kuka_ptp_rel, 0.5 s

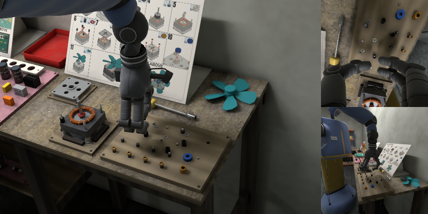R joints 115 19 -123 102 -63 19 -80, 761 -47 44, -1 -1 -100, -34 -94 1, 14, tips 0 -19 158, 15 18 160, -15 18 160. Torso joints 575. Camera 787 -917 766, 2 79 -62, 99 -9 -7

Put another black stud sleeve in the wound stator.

PTP_REL {A1 -0.78, A2 0.04, A3 -0.07, A4 -0.14, A5 0.40, A6 -0.69, A7 0.44}
GRIP(15.0)
